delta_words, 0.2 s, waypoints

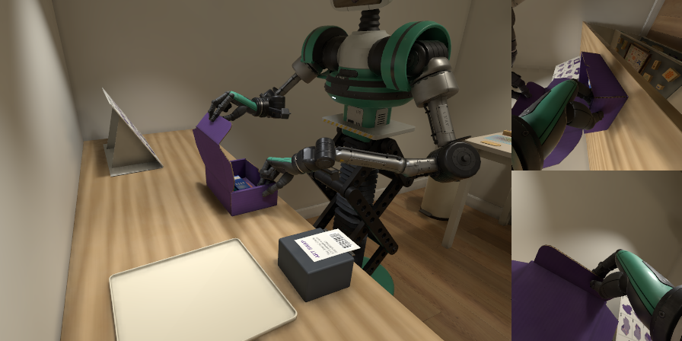R -119 221 899, -77 52 -37, -47 -85 -23, 0, tips 15 41 124, 24 53 126, 6 53 125, -10 43 56, -22 42 51. L 29 418 816, -63 76 -16, 35 10 -93, 3, tips 15 -39 123, 22 -57 125, 7 -57 125, -10 -43 56, -22 -42 51. Base. Camera 475, 0 39 92, 100 -1 0

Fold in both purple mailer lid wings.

R left 2 down 30 tipnear 7 tipleft 14t503530484i494477489m499484492r500500500l501498501 L right 0 tipaway 0 close 3t504469484i498516493m498518490r500500500l501501501 B500500500
